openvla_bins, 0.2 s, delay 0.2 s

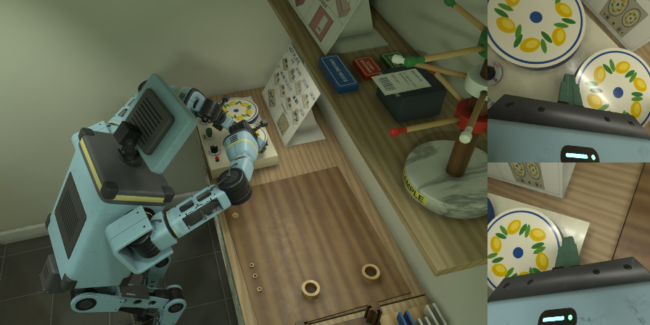R 79 -59 1931, 44 29 85, 70 48 -53, 0. L -52 -154 2027, 40 28 87, 73 48 -49, 0. Base. Camera 1420, -6 -71 -70

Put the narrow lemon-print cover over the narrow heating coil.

127 126 126 128 128 128 0 128 126 126 128 128 128 1 128 128 128
